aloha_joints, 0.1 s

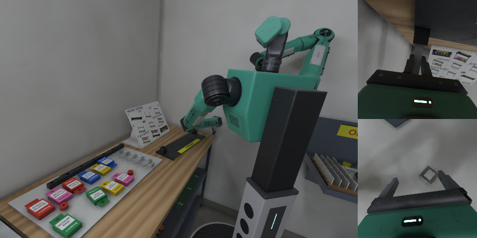R joints 155 34 -121 138 -69 114 -94, 362 -287 551, 25 -78 -58, 25 63 -74, 110. L joints 48 2 -75 67 -17 -98 102, 701 50 92, 69 59 -43, -65 76 0, 19. Torso joints 795. Base. Camera -608 605 608, 91 -27 -31, -25 -96 9
[0.832, 0.033, -1.318, 1.164, -0.291, -1.714, 1.778, 0.18, 2.711, 0.586, -2.103, 2.410, -1.202, 1.991, -1.634, 1.00, 0.795, 0.000, 0.000, 0.000]

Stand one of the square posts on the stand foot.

[0.832, 0.035, -1.317, 1.166, -0.291, -1.714, 1.776, 0.29, 2.711, 0.586, -2.103, 2.410, -1.202, 1.991, -1.633, 1.00, 0.795, 0.000, 0.000, 0.000]
